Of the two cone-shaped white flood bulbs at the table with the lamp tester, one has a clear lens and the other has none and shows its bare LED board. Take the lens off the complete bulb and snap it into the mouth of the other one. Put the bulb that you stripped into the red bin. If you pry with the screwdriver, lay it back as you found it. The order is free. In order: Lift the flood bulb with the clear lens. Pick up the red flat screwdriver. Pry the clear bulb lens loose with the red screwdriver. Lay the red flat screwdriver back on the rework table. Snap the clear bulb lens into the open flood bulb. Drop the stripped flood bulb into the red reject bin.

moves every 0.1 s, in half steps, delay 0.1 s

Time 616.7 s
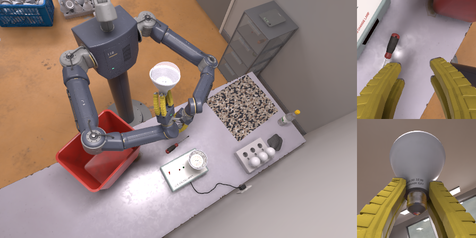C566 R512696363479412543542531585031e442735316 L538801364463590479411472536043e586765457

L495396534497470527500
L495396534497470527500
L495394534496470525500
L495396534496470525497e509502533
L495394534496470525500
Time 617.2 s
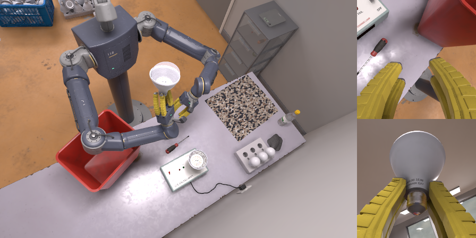C566 R512696363479412543542531585031e442735316 L536774373452580463412454514041e590763468

L493394534496470525500
L492392532496472525500
L490392531495474523497
L490390531495474523500
L490390533495472523500
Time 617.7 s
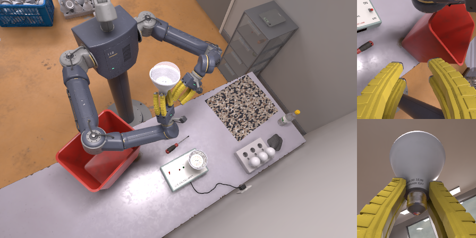C566 R512696363479412543542531585031e442735316 L534743382449566445424435492037e593758475

L490390533495472523500
L490390533495474523497e502468495
L490390533495474523500
L490390531495472523500
L490390533495472521500
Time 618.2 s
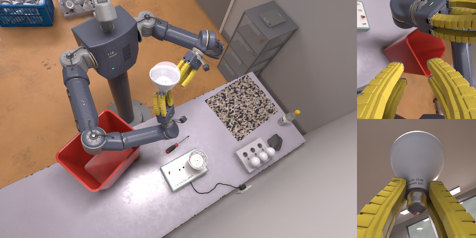C566 R512696363478412543542531585031e442735316 L532717390452555432440422480035e594751475

L490390533495474521497
L490390533495474523500
L490392531495474523500e495430491
L488396527496474520500e492426490
L487412511495478517497
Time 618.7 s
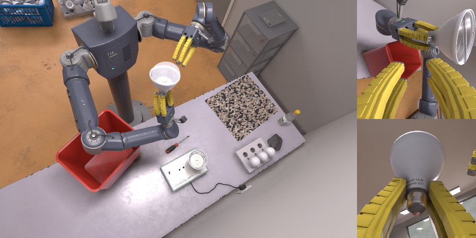C566 R512696363478412543542531585031e442735316 L530689399461543419463412471033e594734474

L482434491496482514500
L480458473497488510500
L480480460
L482494460498498501500
L487502469
